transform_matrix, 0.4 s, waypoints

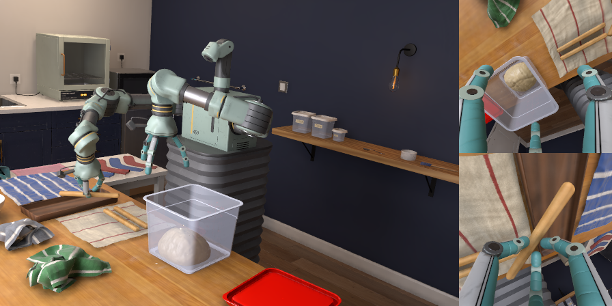R 534 -113 986, -27 -33 -90, -57 -70 43, 21, tips 0 -20 146, 14 10 146, -15 10 146. L 495 234 1173, 0 0 -100, 0 -100 0, 142, tips 0 82 147, 71 -41 147, -71 -41 147. Base. Camera 1334 1316 1579, -70 -67 -25, -70 71 9
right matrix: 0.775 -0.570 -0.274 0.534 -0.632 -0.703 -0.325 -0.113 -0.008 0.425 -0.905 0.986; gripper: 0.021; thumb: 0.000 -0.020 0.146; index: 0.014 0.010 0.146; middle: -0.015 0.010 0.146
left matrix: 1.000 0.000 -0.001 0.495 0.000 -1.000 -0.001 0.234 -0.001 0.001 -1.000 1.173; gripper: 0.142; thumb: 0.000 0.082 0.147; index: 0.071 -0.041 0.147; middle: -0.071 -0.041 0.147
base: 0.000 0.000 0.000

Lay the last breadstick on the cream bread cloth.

right matrix: 0.399 -0.849 -0.345 0.523 -0.917 -0.362 -0.170 -0.040 0.019 0.384 -0.923 0.978; gripper: 0.006; thumb: 0.000 -0.016 0.145; index: 0.013 0.007 0.144; middle: -0.013 0.007 0.144
left matrix: 1.000 0.000 -0.002 0.495 0.000 -1.000 -0.001 0.233 -0.002 0.001 -1.000 1.173
